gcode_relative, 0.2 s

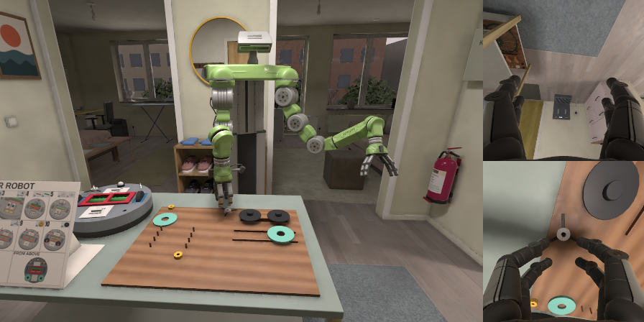R 510 -332 66, 0 -1 -100, 100 -8 0, 39, tips 19 -28 146, 18 28 147, -18 27 146, -18 -27 147. L 550 455 73, 41 -14 -90, 32 95 0, 126, tips 18 74 147, 18 -74 147, -18 -74 147, -18 74 147. Base. Camera 1327 -557 506, -89 33 -31, 35 94 -1

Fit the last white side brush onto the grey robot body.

T1 G91 G1 X2.3 Y0.4 Z-1.2 A0.0 B0.0 C0.0 S39.3
